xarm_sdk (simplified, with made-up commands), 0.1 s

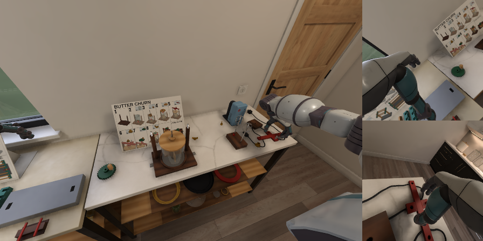R 548 -832 43, 0 0 -100, -71 -71 0, 80, tips 21 8 153, 34 108 155, 9 108 154. L 559 446 314, 0 0 -100, -97 26 0, 119, tips 21 28 143, 30 -144 145, 6 -144 146. Base. Head -18 40. Camera 137 -26 678, 73 -24 -64, -31 -95 0
right.set_servo_cartesian([547.5, -832.5, 42.9, -179.8, -0.1, -45.1])
right.set_gripper_position(569)
right.move_thumb(20.9, 7.7, 153.0)
right.move_index(34.1, 107.6, 154.6)
right.move_middle(9.3, 108.0, 154.3)
left.set_servo_cartesian([558.7, 445.8, 314.3, -180.0, -0.1, -105.1])
left.set_gripper_position(850)
left.move_thumb(21.2, 28.3, 143.3)
left.move_index(29.6, -143.8, 144.6)
left.move_middle(5.8, -144.5, 145.8)
base.move(0.0, 0.0, 0.0)
head.move(-17.8, 39.6)

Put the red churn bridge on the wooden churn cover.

right.set_servo_cartesian([547.3, -833.5, 24.9, -179.8, -0.3, -45.1])
right.set_gripper_position(572)
right.move_thumb(21.0, 7.5, 153.0)
right.move_index(34.0, 107.8, 154.6)
right.move_middle(9.3, 108.2, 154.3)
left.set_servo_cartesian([558.3, 446.0, 314.4, -180.0, -0.1, -105.1])
left.move_thumb(21.3, 28.0, 143.5)
left.move_index(29.5, -144.3, 144.1)
left.move_middle(5.9, -144.0, 146.3)
base.move(0.0, -0.2, 0.0)
head.move(-17.7, 39.6)
